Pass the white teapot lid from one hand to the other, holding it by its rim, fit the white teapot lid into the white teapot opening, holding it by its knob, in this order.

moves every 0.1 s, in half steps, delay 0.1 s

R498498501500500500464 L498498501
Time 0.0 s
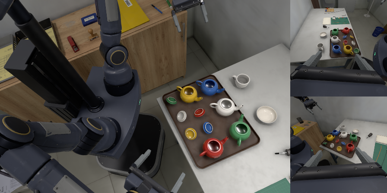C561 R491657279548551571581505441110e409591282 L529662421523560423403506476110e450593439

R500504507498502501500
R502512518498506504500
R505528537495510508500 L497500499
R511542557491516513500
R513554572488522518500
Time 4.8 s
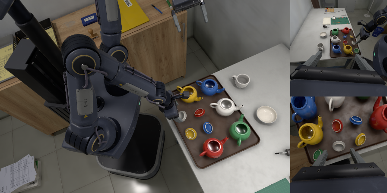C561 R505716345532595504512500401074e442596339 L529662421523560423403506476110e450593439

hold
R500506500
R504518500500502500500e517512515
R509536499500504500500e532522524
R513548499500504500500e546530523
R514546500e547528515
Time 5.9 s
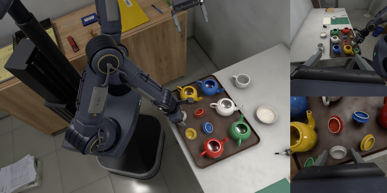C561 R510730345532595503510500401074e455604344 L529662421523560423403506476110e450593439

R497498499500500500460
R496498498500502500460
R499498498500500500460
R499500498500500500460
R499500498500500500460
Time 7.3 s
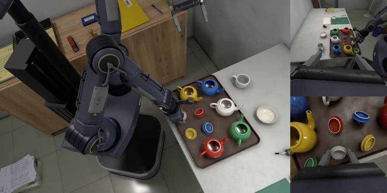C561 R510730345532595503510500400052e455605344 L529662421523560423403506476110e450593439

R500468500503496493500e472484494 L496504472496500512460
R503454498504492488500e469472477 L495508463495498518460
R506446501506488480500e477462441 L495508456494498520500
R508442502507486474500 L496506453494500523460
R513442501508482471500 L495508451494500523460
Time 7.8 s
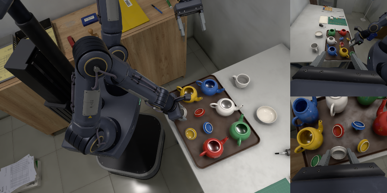C561 R511719346542590509517502401054e449598338 L529664412515559420404490475076e452594439

R516438502508480469500e503476367 L496508453492498522463
R516436502510480467500e496486376 L495508451494498523500
R515436505511482469500 L496508453494498523500
R515436505511482469500 L496508453492498522500
R515434505510480467500 L496508453491500523500
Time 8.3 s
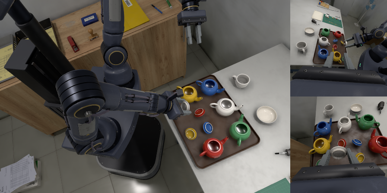C561 R515703347562574525534503406052e448593307 L528666400503555417408468476032e458596440

R514436503510480467500 L496506453494500523500
R514436503510480467500 L496506453494498523500
R511442502510480467500 L496508453494498523500
R510448505510480467500 L496508453494498523500
R512458504510480467500e510516460 L497508452494498523500
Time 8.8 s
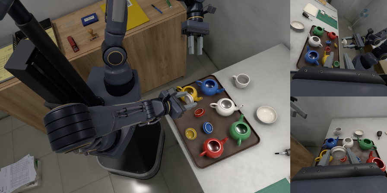C561 R519687348575550543551498414052e445594288 L528669387492549413418447478032e465598440

R511466502508480469500e520520468 L496506453492498522500
R509474506510480467500 L496506453491500523500
R508482505511480469500 L497506454492500522500
R508488505510480467500 L499508453494498523500
R507490503510480467500 L497506454494498523500
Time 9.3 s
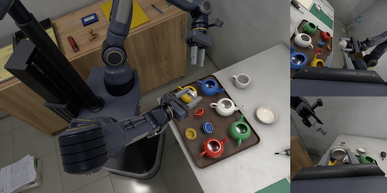C561 R522680349576524560564489424052e451600278 L528671375484540410431430481032e474601439

R507492503508480469500 L497506454492498522500
R507492503508482469500 L497506454492498522500
R507492503509482470500 L497506454492500522500
R504494502509484473500 L498504461493500519500
R501496502506488480500 L498502471495498515500
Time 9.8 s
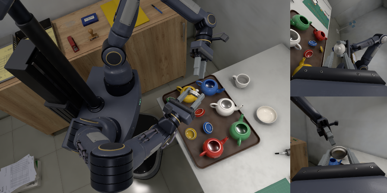C561 R525678350567497574571476434052e463612270 L528673362477530407448416486032e483606437

R500496500503492486500 L497502481497498509500
hold
R498498501502498499500
hold
hold
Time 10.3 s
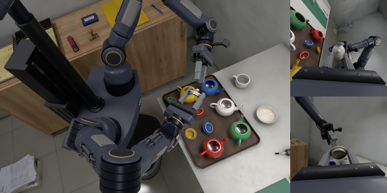C561 R525677350563490577573472437052e467617268 L528674359476526406453413488032e486608436

hold
hold
L497498499
R498498501 L496496500
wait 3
L497502492
L495502484
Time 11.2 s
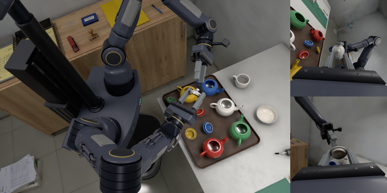C561 R525677350563490577573472437052e467617268 L527674359476526406453413488032e486607436

L492504472503502501500
L490506466
L490508466
L490506473
L493504481
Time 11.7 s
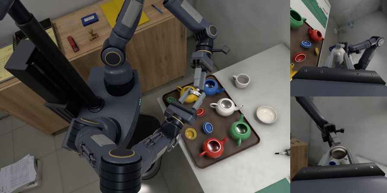C561 R525677350563490577573472437052e467617268 L526675351475527407453413487032e488608434

L495502489
hold
hold
L498498501499500498468
hold
hold
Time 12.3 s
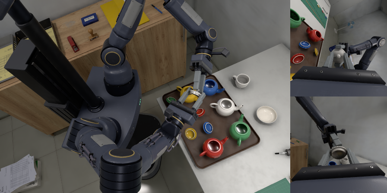C561 R525677350563490577573472437052e467617268 L525676349476527407453413487032e488608433

hold
L497498499
hold
hold
R498500501
hold
hold
R498500501499500498526
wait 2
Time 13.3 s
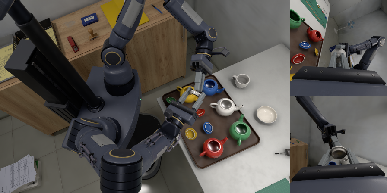C561 R525677350563489577572471437052e467618268 L525676349476527407452413487013e488608433

hold
hold
hold
hold
hold
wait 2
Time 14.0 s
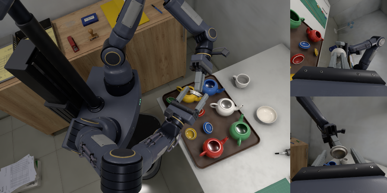C561 R525677350563489577572471437078e468618268 L525676349476527407452413487013e488608433

R494500494
R490502488
R478504474e487494491 L500502500506498498500
R467504457 L502506499511496495500
R459496448 L506512498519494493500
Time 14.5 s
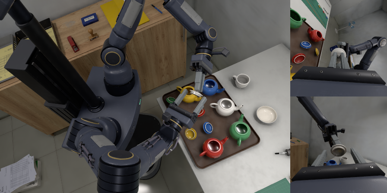C561 R522678346563490577572471437078e466617267 L526676349477530407452414484013e488608433

R461482447 L515520497526492488500
R464470452 L521526499531490485500
R470464457 L523528499534488486500
R478468469500500500500 L523530499534488486500
R486480483 L523530499534488486500
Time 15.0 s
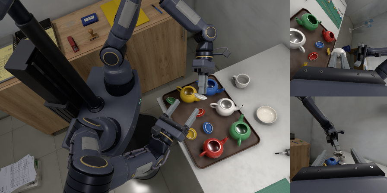C561 R513672333563490577572471437078e452610262 L531683349489555417446427459013e484603429

R495492492 L524530501534488486500
L524528501534488486500
L524528501534490486500
L523528502535490484500
L523528502535488484500
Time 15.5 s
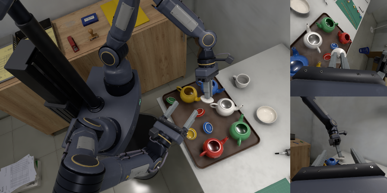C561 R512670331563490577572471437078e447607263 L538691349505578438443451434013e481599420

L524526504532488484500
L524526504534490486500
R498498501 L524526504534490486500e487494413
L523524502534488486500e478498400
L521522503531488485500e474504398
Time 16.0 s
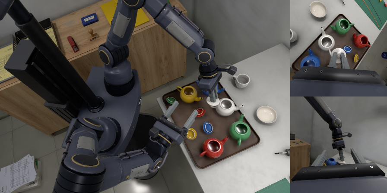C561 R512670331563490577572471437078e447607263 L545699350521592466446481418013e479597403

L517516504526492488500e477508413
L511510502518494491500e484508434
L507506503509496496500e491506460
hold
hold
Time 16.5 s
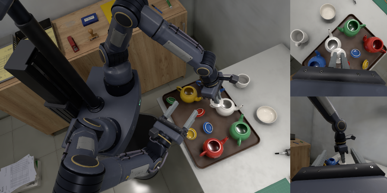C561 R512670331563489577572471437078e447607263 L548702350529594483451500413013e474598383

hold
hold
L507500503
L519502504e511512488
L538512504502500499500e523524473
L550520504e532532465
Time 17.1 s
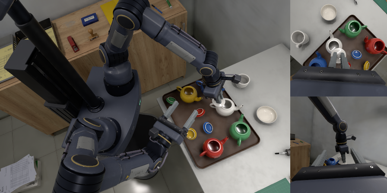C561 R512670331563490577572471437078e447607263 L551703350529594483451500413013e475599382

L545528504e533534467
L531528504e528530473
L515522505e518520484
L504516502
L498514501
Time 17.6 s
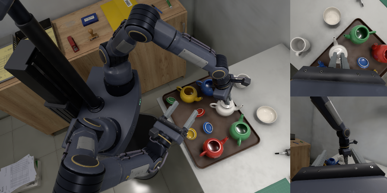C561 R512670331563490577572471437078e447607263 L561710351530594484451501413013e482607374

L498512501
L498510501
L498506501
hold
L499500503
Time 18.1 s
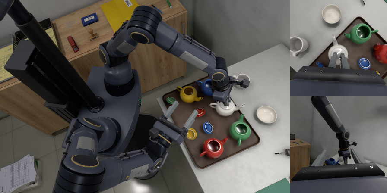C561 R512670331563489577572471437078e447607263 L560713351530594484451501413013e483608374

hold
hold
L498500501
L498500501500500500524
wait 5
L498496501
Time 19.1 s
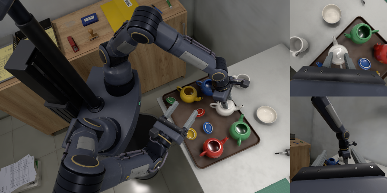C561 R512670331563490577572471437078e447607263 L560713351529594484451501413037e484608374

L495486503
L492472505
L485448510
L482428512
L477418512
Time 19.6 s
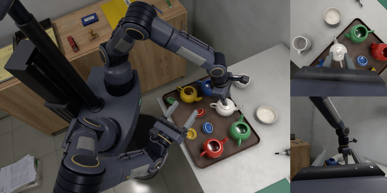C561 R512670331563489577572471437078e447607263 L558705352530594484451501413037e480605375

L477420512
L483440511
L490462506
L495482503
hold
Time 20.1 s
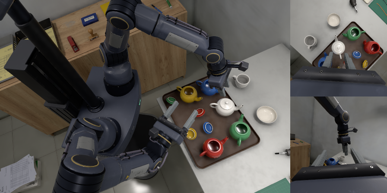C561 R512670331563489577572471437078e447607263 L554689354530594484451501413037e470597380

L498498501
hold
hold
hold
hold
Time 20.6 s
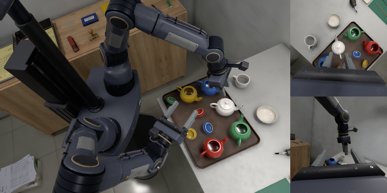C561 R512670331563490577572471437078e447607263 L554689354530594484451501413037e469597380

hold
hold
hold
hold
hold
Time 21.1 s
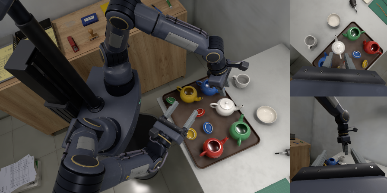C561 R512670331563490577572471437078e447607263 L554689354530594484451501413037e469597380

done
